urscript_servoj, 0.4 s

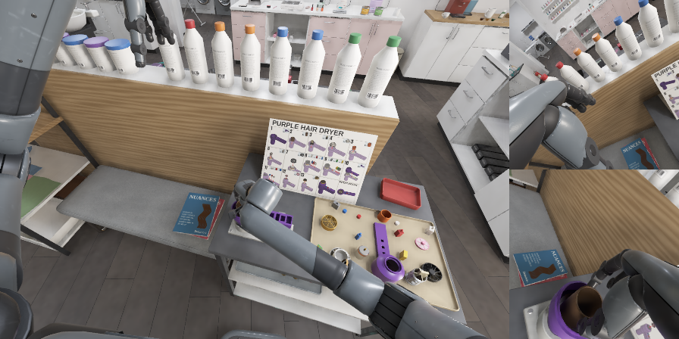R joints 24 13 -55 93 5 -61 37, 521 86 991, 2 3 -100, 87 50 3, 27, tips 16 17 123, 26 75 125, 6 45 64, -14 43 57. L joints 59 59 -12 113 64 -112 43, 562 251 1471, 0 0 -100, -100 0 0, 96, tips 17 13 122, 29 -106 123, 6 -107 125, -18 -107 121. Torso joints 871. Base. Camera 129 8 1624, 66 7 -75, 10 -99 0
servoj([0.4193, 0.2189, -0.9642, 1.6165, 0.0900, -1.0720, 0.6405]) # right
rq_move(184) # right
set_thumb([0.016, 0.017, 0.123]) # right
set_index([0.026, 0.075, 0.125]) # right
set_middle([0.006, 0.045, 0.064]) # right
set_ring([-0.014, 0.043, 0.057]) # right
servoj([1.0358, 1.0213, -0.2040, 1.9766, 1.1133, -1.9578, 0.7591]) # left
rq_move(0) # left
set_thumb([0.017, 0.013, 0.122]) # left
set_index([0.029, -0.106, 0.123]) # left
set_middle([0.006, -0.107, 0.125]) # left
set_ring([-0.018, -0.107, 0.121]) # left
set_torso([0.871])
set_base([0.000, 0.000, 0.0000])

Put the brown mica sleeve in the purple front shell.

servoj([0.4130, 0.2175, -0.9677, 1.6027, 0.0835, -1.0541, 0.6426]) # right
rq_move(175) # right
set_thumb([0.016, 0.014, 0.123]) # right
set_index([0.026, 0.078, 0.125]) # right
set_ring([-0.013, 0.042, 0.057]) # right
set_base([0.000, 0.000, -0.0001])
